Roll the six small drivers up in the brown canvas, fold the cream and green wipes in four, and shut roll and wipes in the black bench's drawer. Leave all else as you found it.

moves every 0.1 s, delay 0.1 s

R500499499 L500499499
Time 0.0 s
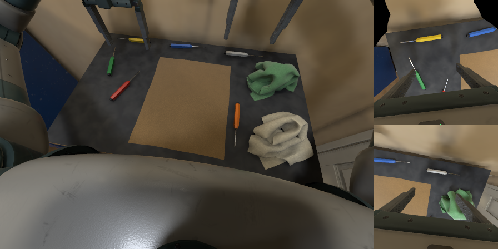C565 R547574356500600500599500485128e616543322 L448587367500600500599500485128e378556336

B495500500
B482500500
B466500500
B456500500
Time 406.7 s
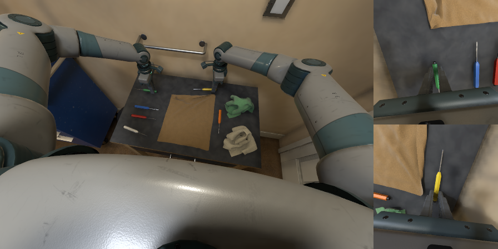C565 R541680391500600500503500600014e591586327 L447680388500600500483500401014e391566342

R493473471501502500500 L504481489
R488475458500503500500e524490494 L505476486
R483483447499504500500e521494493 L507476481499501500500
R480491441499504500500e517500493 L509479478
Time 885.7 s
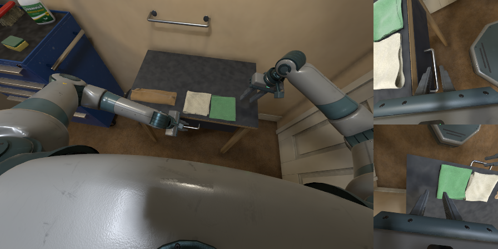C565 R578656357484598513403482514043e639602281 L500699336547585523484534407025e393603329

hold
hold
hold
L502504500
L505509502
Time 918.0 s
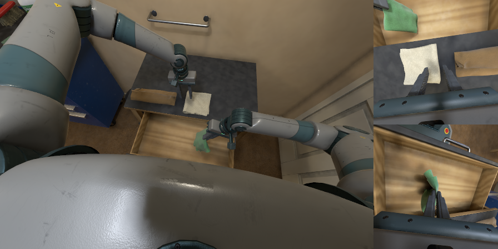C565 R524679311462592506409462514006e630612284 L499668370512599498402512515045e422554355

R514519497501500507500
R513521497501500507500
R511520497501500506500
R510517498501500505500
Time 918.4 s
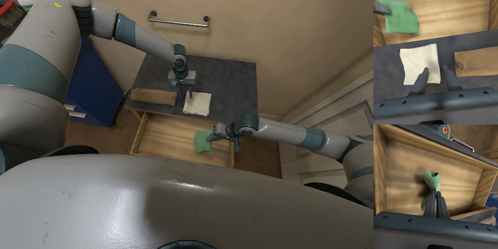C565 R529687310454588506413453513005e637611273 L499668370512599498402512515045e422554355

R507513498501500504500
hold
hold
hold
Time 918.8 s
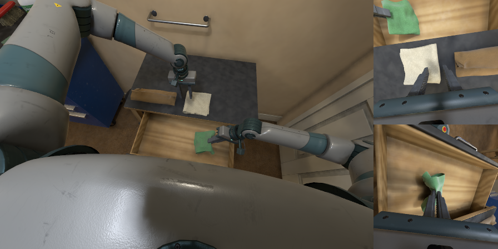C565 R531690310451587507414450513005e639611270 L499668370512599498402512515045e422554355

R500500499
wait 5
R497494500500500499500
R495488500500500497500
R492479501499500494500
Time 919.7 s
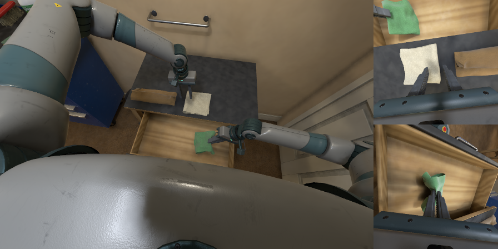C565 R531690310451587507414450513005e639611270 L499668370512599498402512515045e422554355

R491474500499500492500
R489471501499500491500e484501525
R488470501499500490500
R484471501498500490500
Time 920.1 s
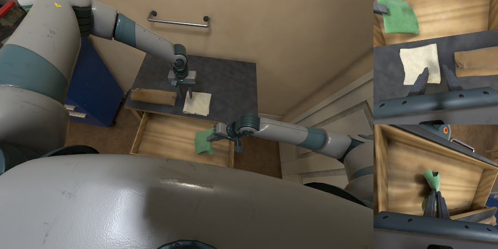C565 R528682310459591506410458513006e634611278 L499668370512599498402512515045e422554355

R480473502498500490500
R474478502498500491500
R469482502499500492500
R466484502499500492500
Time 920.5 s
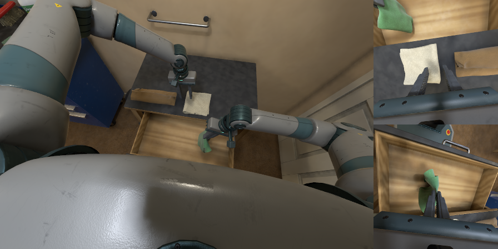C565 R521673311469595504406469514006e623612291 L499669370512599498402512515045e422554355

R465486502499500492500
R465486503499500492500
R466488503499500492500
R469492503499500493500
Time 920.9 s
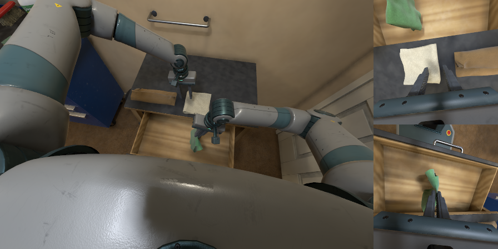C565 R511669312477597503404476515006e610614301 L499669370512599498402512515045e422554355

R472496502499500495500
R476500502500500497500
R479502502500500498500
R481504502
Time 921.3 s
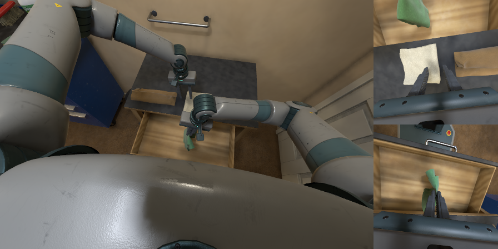C565 R501668313484599502402483515005e594615310 L499669370512599498402512515045e422554354

R483505502500500499500
R488507501
R495508500501500501500
R506507499501500503500
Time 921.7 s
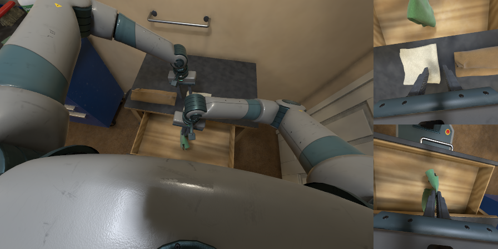C565 R495670314485599502402485515005e589616311 L499669370512599498402512515045e422554354

R516506498501500504500
R522505497501500506500
R525505497501500506500
R524506496501500506500
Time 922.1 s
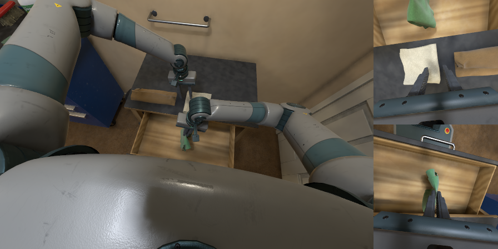C565 R499672314481598503403481515005e596616308 L499669370512599498402512515045e422554354

R524506497501500506500e538502476
R523506497501500507500
R524507497501500507500
R524508497501500507500
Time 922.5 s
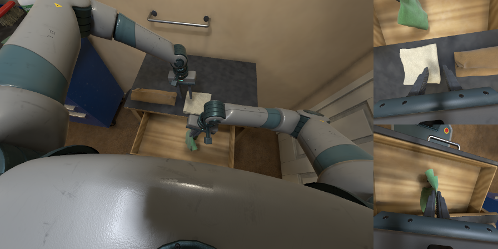C565 R507674313473596504405473514006e609617300 L499668370512599498402512515045e422554355

R523508496501500507500
R522509496501500507500
R522510496501500506500
R522510496501500506500
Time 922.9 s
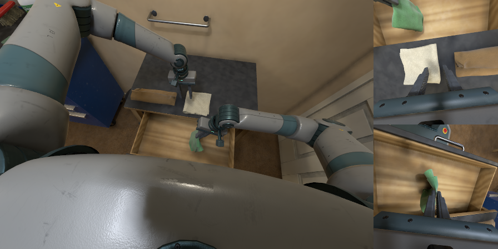C565 R515677312466594505407465514005e621615291 L499668370512599498402512515045e422554355

R522511496501500505500
R521512496501500505500
R521512496501500505500
R521513496501500504500
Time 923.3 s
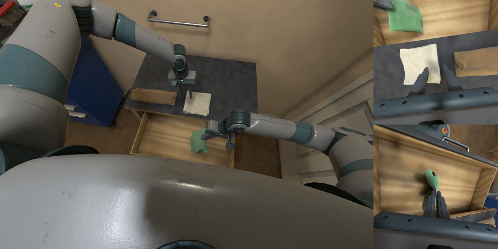C565 R523682311459591506410459514005e632613280 L499668370512599498402512515045e422554355

R521513496501500504500
R521514496501500503500
R520515496501500503500
R519516496
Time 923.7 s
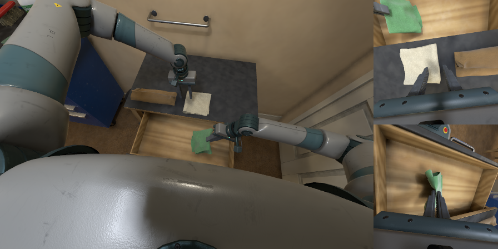C565 R530686310455589507412455513005e638610273 L499668370512599498402512515045e422554355

R519517496
R518518496
R518519496
R517519496500500499500
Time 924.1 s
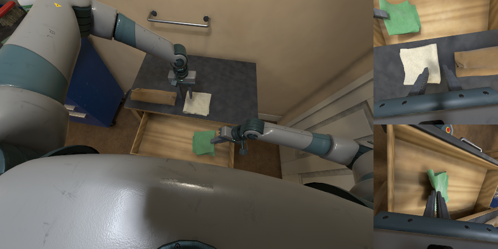C565 R536692309454588507413453513005e641609269 L499668370512599498402512515045e422554355

R516520497499501497500
R516521497499501494500
R514522497499500493500
R512519497499500493500
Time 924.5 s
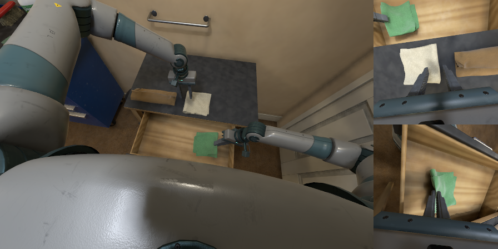C565 R542700308457590506411457514005e641610267 L499668370512599498402512515045e422554355

R509515498499500494500
R505508498
R502503499500500498500
hold
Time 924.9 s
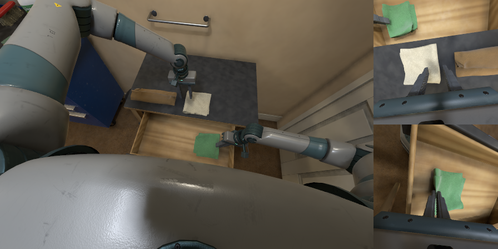C565 R545704308462592505409462514005e641611267 L499668370512599498402512515045e422554355

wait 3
R499500499
R499502500500500499500
R498504500
R497505500500500498500
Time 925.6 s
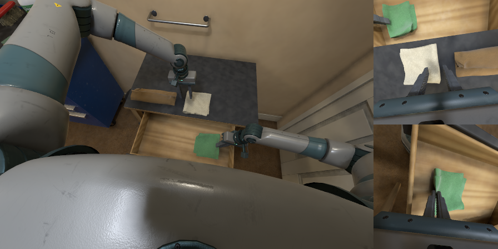C565 R546705308463593505408463514005e640611267 L499668370512599498402512515045e422554355

R496505500500500498500
R496505500500500498500
R496505500500500498500
R495505501500500498500
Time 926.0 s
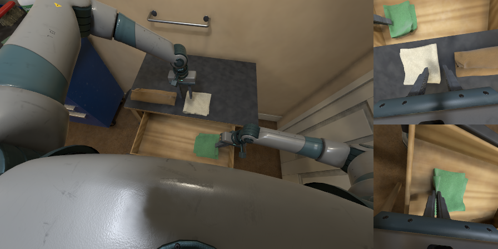C565 R545707308465594505408465514005e638613268 L499668370512599498402512515045e422554355

R495504501500500497500
R494504501
R494503501500500498500
R494503500499500498500
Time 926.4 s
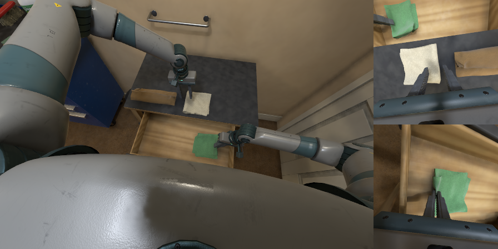C565 R543709308468594505407467514005e636615270 L499668370512599498402512515045e422554355

R495502500
hold
hold
hold
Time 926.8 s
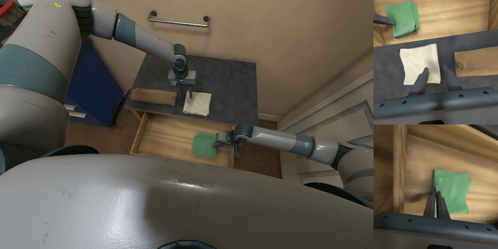C565 R542710309469595504406469514006e634616271 L499668370512599498402512515045e422554355

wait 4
R499494499500500499500
R498487499
R497478499500500498500
R497472499500500497500
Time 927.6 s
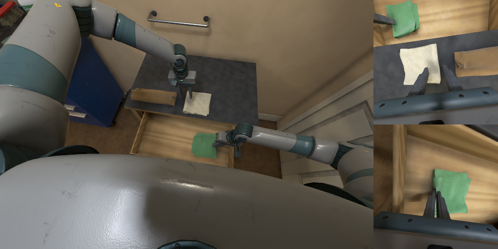C565 R541707309470595504406470514005e635615272 L499668370512599498402512515045e422554355

R497467499500500497500
R498465499500500497500
R498463498499500496500
R499462498499500496500
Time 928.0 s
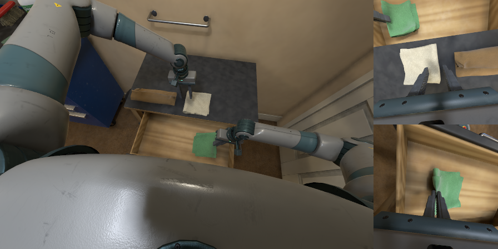C565 R541697309473596505405473514005e636612275 L499668370512599498402512515045e422554355

R499461498499500495500
R500460498499500495500
R500460497499500495500
R501461497499499495500
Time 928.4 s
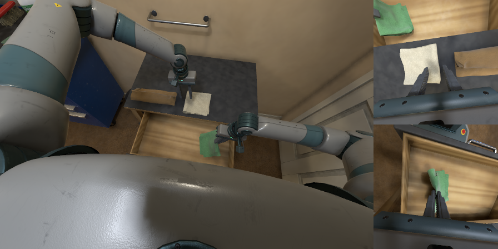C565 R540685308477597504404477515005e635609279 L499668370512599498402512515045e422554355

R506465497499500495500
R512470496498500494500
R518477495498500493500
R522483494499500493500
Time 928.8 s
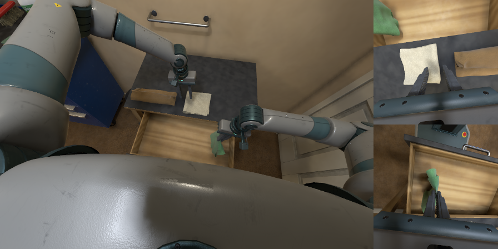C565 R542673307483599503403483515005e636604284 L499668370512599498402512515045e422554355

R524489494499500493500
R523493494499500493500
R516501496499500493500
R506509498499500493500
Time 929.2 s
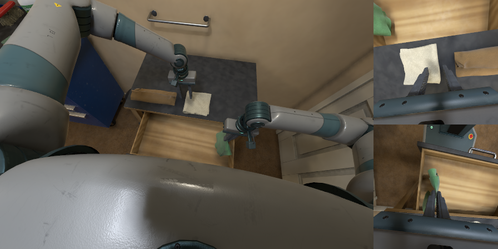C565 R551668306492600502402492515005e639599284 L499668370512599498402512515045e422554355

R494511501499500493500
R484510503499500492500
R478507504499500492500
R476506504499500492500
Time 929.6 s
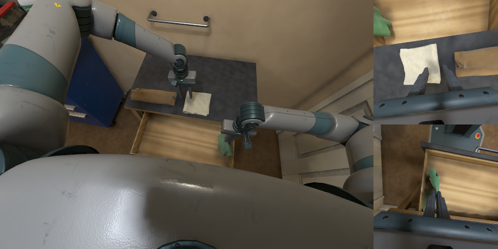C565 R550672306499600500401499515005e634603288 L499668370512599498402512515045e422554355

R476506504499500493500
R477507504499500493500
R478508504499500494500
R478509505499500494500
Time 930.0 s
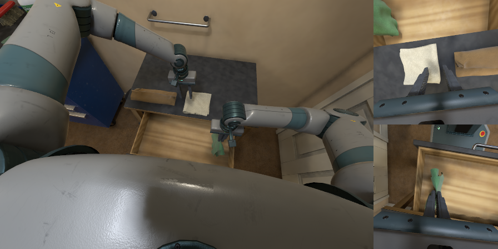C565 R542674307507600499401507515005e621608298 L499668370512599498402512515045e422554355

R478510504500500494500e466507521
R478512503500500494500e466501524
R478512503500500494500e467499522
R479513503499500495500e467496522
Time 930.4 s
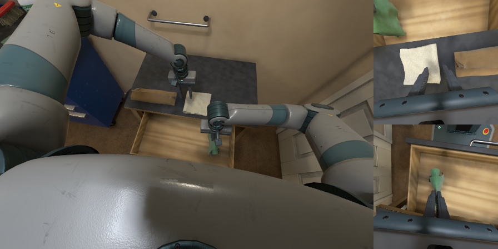C565 R534678309516599498402516515005e606610307 L499668370512599498402512515045e422553355

R479513502499500495500e468494522
R480514502499500495500e468497519
R481514503500500495500
R481515502500500496500
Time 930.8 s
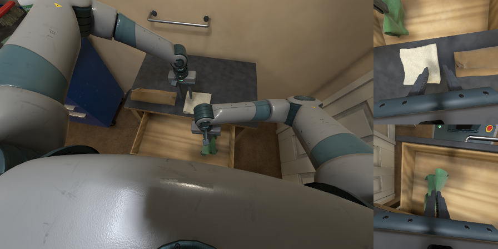C565 R528683310521598497403521515005e598609312 L499668370512599498402512515045e422554355

R481516502500500496500
R482517501499499496500
R482517502499499496500
R483518502500500496500
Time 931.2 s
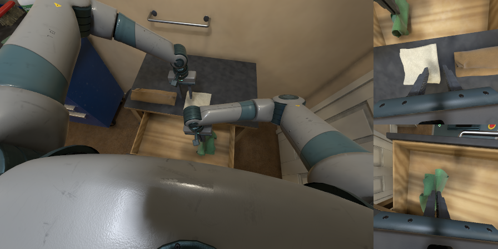C565 R522688311526596496405526515005e588612314 L499668370512599498402512515045e422554355

R483518502500500497500
R484519501500500497500
R485520501500500497500
R486519501500500497500
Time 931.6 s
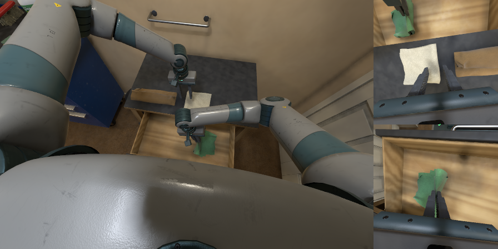C565 R516695312530595495406531514005e579615314 L499668370512599498402512515045e422554354

R488516501
R491512501500500498500
R495507500
hold
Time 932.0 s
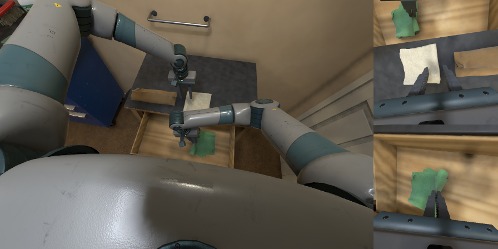C565 R511701313534594495407534514005e571618313 L499668370512599498402512515045e422554354

hold
hold
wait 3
R502499500
hold
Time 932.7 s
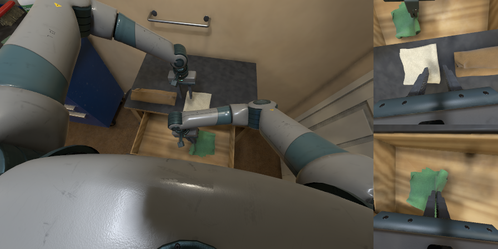C565 R511702313534594495407534514005e570618313 L499668370512599498402512515045e422554354

hold
hold
hold
R504494498500500502500
R508487498501500504500
